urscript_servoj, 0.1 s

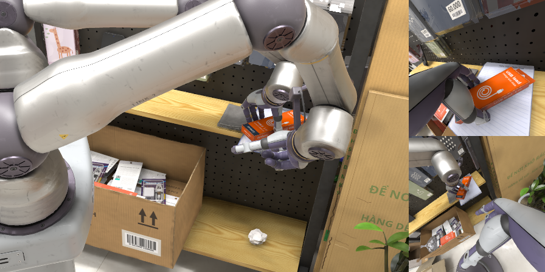R joints -1 55 91 37 38 -22, 475 -55 181, -57 60 -55, 81 31 -50, 71, tips 17 -12 136, 28 114 138, 6 37 99, -11 31 88. L joints -2 87 39 115 -71 -42, 649 233 34, 21 4 -98, 18 -98 0, 73, tips 17 -6 137, 27 -96 138, 6 -95 138, -16 -96 134. Camera 71 -818 825, 29 76 -58, 95 -31 6
servoj([-0.0128, 0.9590, 1.5850, 0.6476, 0.6686, -0.3796]) # right
rq_move(83) # right
set_thumb([0.017, -0.012, 0.136]) # right
set_index([0.028, 0.114, 0.138]) # right
set_middle([0.006, 0.037, 0.099]) # right
set_ring([-0.011, 0.031, 0.088]) # right
servoj([-0.0281, 1.5127, 0.6752, 2.0139, -1.2389, -0.7320]) # left
rq_move(78) # left
set_thumb([0.017, -0.006, 0.137]) # left
set_index([0.027, -0.096, 0.138]) # left
set_middle([0.006, -0.095, 0.138]) # left
set_ring([-0.016, -0.096, 0.134]) # left

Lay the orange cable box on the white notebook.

set_thumb([0.016, -0.012, 0.136]) # right
set_index([0.028, 0.113, 0.138]) # right
set_middle([0.005, 0.037, 0.099]) # right
set_ring([-0.011, 0.030, 0.089]) # right
rq_move(65) # left
set_thumb([0.017, -0.004, 0.137]) # left
set_index([0.027, -0.099, 0.138]) # left
set_middle([0.005, -0.099, 0.138]) # left
set_ring([-0.016, -0.099, 0.133]) # left
